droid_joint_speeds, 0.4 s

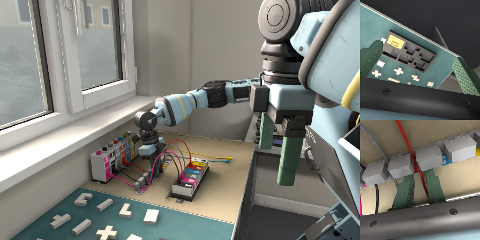R joints 108 17 -97 52 -80 85 54, 600 -159 18, -23 7 -97, -34 -94 1, 20. L joints 155 76 -91 126 -60 112 -124, 331 350 340, 1 0 -100, 0 100 0, 110. Torso joints 397. Base. Camera 453 742 526, 7 -95 -31, -100 -8 1

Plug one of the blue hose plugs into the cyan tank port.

[0.00, -0.01, 0.00, -0.05, 0.01, 0.01, -0.04, 0.73, 0.00, 0.00, 0.00, 0.00, 0.00, 0.00, 0.00, 0.00, 0.000, 0.000, 0.000, 0.000]
